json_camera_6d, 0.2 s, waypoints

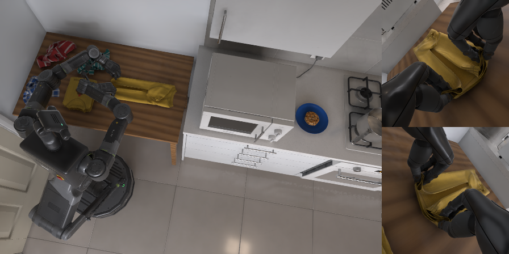R -520 -226 1785, 1 31 95, 92 -38 11, 0, tips 15 40 125, 22 54 126, 5 55 126, -13 47 122, -28 49 109. L -500 -330 1823, 2 36 93, -89 -41 18, 0, tips 16 -42 124, 22 -54 127, 5 -52 125, -12 -47 121, -27 -49 110. Base. Camera 2441, 5 -34 -94
{"right": {"position": [-0.520, -0.226, 1.785], "rotation": [-0.399, -0.870, 0.290, 0.917, -0.383, 0.111], "gripper": 0.000, "thumb": [0.015, 0.040, 0.125], "index": [0.022, 0.054, 0.126], "middle": [0.005, 0.055, 0.126], "ring": [-0.013, 0.047, 0.122], "little": [-0.028, 0.049, 0.109]}, "left": {"position": [-0.500, -0.330, 1.823], "rotation": [-0.448, 0.835, -0.318, -0.894, -0.412, 0.178], "gripper": 0.000, "thumb": [0.016, -0.042, 0.124], "index": [0.022, -0.054, 0.127], "middle": [0.005, -0.052, 0.125], "ring": [-0.012, -0.047, 0.121], "little": [-0.027, -0.049, 0.110]}, "base": [0.000, 0.000, 0.000]}

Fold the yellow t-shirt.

{"right": {"position": [-0.523, -0.230, 1.777], "rotation": [-0.398, -0.871, 0.289, 0.917, -0.383, 0.110], "gripper": 0.000, "thumb": [0.020, 0.080, 0.103], "index": [0.019, 0.031, 0.115], "middle": [0.005, 0.044, 0.120], "ring": [-0.013, 0.047, 0.122], "little": [-0.028, 0.049, 0.109]}, "left": {"position": [-0.503, -0.332, 1.815], "rotation": [-0.448, 0.835, -0.320, -0.894, -0.412, 0.178], "gripper": 0.000, "thumb": [0.020, -0.075, 0.105], "index": [0.019, -0.029, 0.115], "middle": [0.005, -0.041, 0.119], "ring": [-0.012, -0.047, 0.121], "little": [-0.027, -0.049, 0.110]}, "base": [0.000, 0.000, 0.000]}
